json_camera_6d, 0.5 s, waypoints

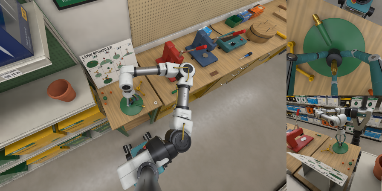R -98 46 904, 0 42 91, -95 30 -14, 31, tips 0 -22 198, 19 11 199, -19 11 199. Camera 906, 0 -42 -91
{"arm": {"position": [-0.098, 0.046, 0.904], "rotation": [0.327, 0.858, -0.397, -0.945, 0.296, -0.138], "gripper": 0.031, "thumb": [0.000, -0.022, 0.198], "index": [0.019, 0.011, 0.199], "middle": [-0.019, 0.011, 0.199]}}

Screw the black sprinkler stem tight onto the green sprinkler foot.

{"arm": {"position": [-0.099, 0.047, 0.905], "rotation": [0.496, 0.787, -0.366, -0.868, 0.449, -0.211], "gripper": 0.036, "thumb": [0.000, -0.025, 0.199], "index": [0.020, 0.013, 0.199], "middle": [-0.021, 0.013, 0.199]}}
